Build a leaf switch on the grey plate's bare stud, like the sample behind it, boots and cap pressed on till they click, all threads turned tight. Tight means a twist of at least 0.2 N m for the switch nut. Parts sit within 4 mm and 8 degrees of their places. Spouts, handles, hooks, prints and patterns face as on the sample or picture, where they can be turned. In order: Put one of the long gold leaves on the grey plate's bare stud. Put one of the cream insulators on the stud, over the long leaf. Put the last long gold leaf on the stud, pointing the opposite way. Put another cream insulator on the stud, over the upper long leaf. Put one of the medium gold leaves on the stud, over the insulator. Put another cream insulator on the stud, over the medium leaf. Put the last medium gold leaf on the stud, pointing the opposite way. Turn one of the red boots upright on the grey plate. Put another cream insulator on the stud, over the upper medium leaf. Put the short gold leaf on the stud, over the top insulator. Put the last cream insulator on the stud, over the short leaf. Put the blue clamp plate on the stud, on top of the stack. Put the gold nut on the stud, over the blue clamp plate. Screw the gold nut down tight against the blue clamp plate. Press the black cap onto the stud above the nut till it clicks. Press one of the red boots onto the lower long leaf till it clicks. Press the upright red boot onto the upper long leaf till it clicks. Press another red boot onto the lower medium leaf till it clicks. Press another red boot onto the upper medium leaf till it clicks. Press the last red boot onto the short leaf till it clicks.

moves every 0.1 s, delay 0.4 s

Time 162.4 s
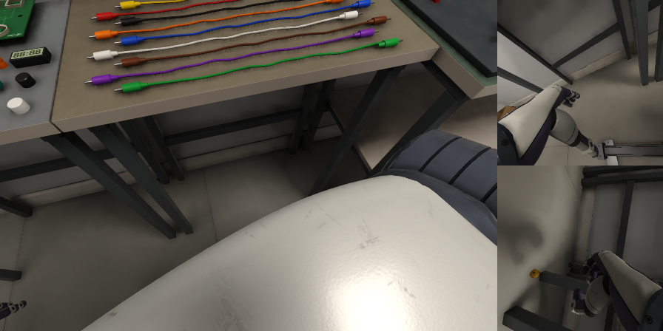C561 R565719328541564565416500554018t517524607i517570608m506543574r490541566l479539559e599611281 L381651236500600500556500417096t515512623i521394624m504394625r487393622l472396602e380547155 E466560

R500522500e500521500 L500522500e500522500
R500521500e500521500 L500521500e500521500
R500520500e500520500 L500520500e500520500
R500520500e500520500 L500520500e500520500
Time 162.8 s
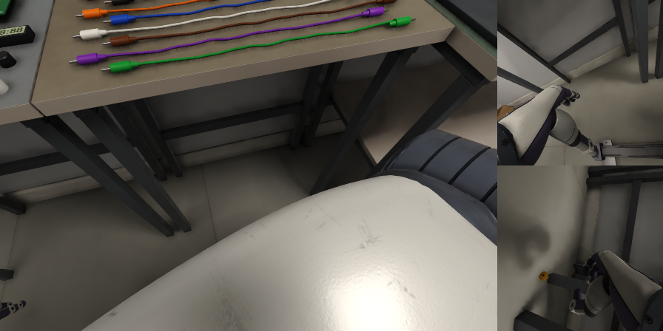C561 R565719328541564565416500554018t517524607i517570608m506543574r490541566l479539559e599611281 L381650236500600500556500417096t515512623i521394624m504394625r487393622l472396602e380547155 E466560

R500519500e501519501 L500519500e501519499
R500515500e504516502 L500514500e502517497
R500509500e504510501 L500509500e502511497
hold
